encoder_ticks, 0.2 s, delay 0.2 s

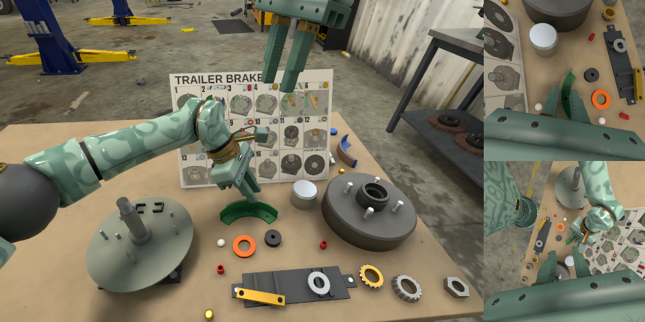R joints 133 34 -92 86 -94 122 -98, 478 -132 1171, -11 23 -97, 91 41 -1, 29. L joints 92 0 -88 62 -98 85 -87, 512 -115 887, -24 -44 -86, -87 48 -1, 22. Torso joints 257. Base. Head -12 42. Camera 183 -17 1298, 73 -15 -67, -21 -98 0
3559,2431,997,3027,984,3441,931,29,3091,2054,1050,2752,935,3016,1054,22,257,0,0,2048,1912,2527

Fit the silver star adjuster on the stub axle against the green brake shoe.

3559,2432,997,3027,984,3441,931,29,3058,2013,1038,2694,928,2987,1047,22,257,0,0,2048,1913,2527
